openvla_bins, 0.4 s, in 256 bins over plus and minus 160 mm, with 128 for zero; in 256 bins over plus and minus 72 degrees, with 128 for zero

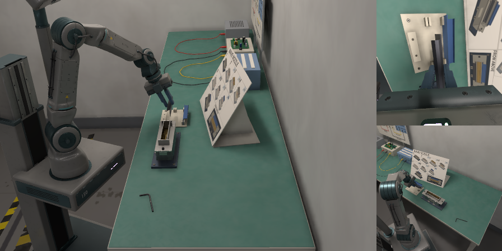R -83 -97 1830, 44 79 42, 90 -37 -25, 18. Base. Camera 909, -5 -87 -49

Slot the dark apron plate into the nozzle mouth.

115 144 51 126 128 128 0 128 128 128
